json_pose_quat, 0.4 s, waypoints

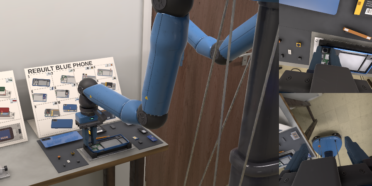R 635 -67 255, 0 0 -100, 0 -100 0, 94. L 418 372 44, 0 0 -100, 17 -98 0, 21. Base. Camera -828 669 764, 86 -35 -37, -36 -93 3
{"right": {"position": [0.635, -0.067, 0.255], "rotation": [0.000, 1.000, 0.000, 0.000], "gripper": 0.094}, "left": {"position": [0.418, 0.372, 0.044], "rotation": [0.002, 0.996, 0.087, 0.000], "gripper": 0.021}, "base": [0.000, 0.000, 0.000]}

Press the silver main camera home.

{"right": {"position": [0.634, -0.067, 0.255]}, "left": {"position": [0.414, 0.371, 0.045], "gripper": 0.000}}
